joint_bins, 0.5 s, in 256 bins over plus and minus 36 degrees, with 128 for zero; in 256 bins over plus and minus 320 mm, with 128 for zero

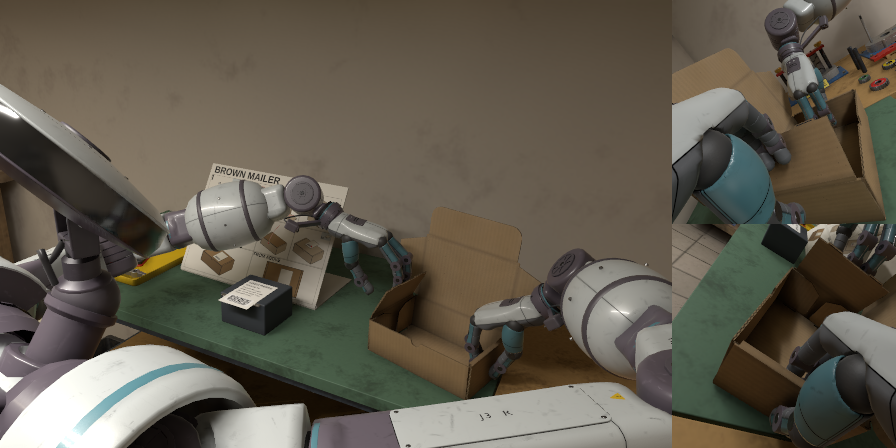R joints -38 125 67 86 136 -61 -68, 786 -275 874, 1 4 -100, 10 99 4, 3, tips 22 48 151, 30 71 153, 6 71 152. L joints 112 38 -65 93 106 -53 -30, 807 -19 961, 9 -37 -93, -24 89 -38, 48, tips 22 -27 153, 30 -93 155, 6 -97 154. Torso joints 281. Base. Camera -108 -528 1470, 77 53 -34, 58 -82 3

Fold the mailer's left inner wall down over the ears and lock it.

128 128 128 128 128 128 128 1 128 128 128 128 128 128 128 128 128 126 106 127 107 135 107 101 137 128 128 128 128 127 128 128 128 128 128 128 128 128
